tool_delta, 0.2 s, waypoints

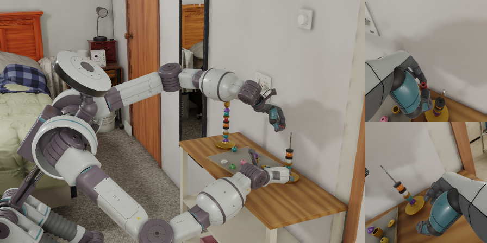R 392 887 1773, 5 50 86, 100 1 -6, 59, tips 22 19 153, 30 98 155, 6 98 154. L 448 745 1932, 42 87 -26, -44 -5 -90, 6, tips 24 -39 133, 27 -75 135, 9 -55 82. Base. Camera 1787, 0 34 94, 100 0 0

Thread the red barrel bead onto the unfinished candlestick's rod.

R500499499500499500500t500500500i500500500m500501500 L546519504492501513494t501495499i501505498m500500499 B500500500
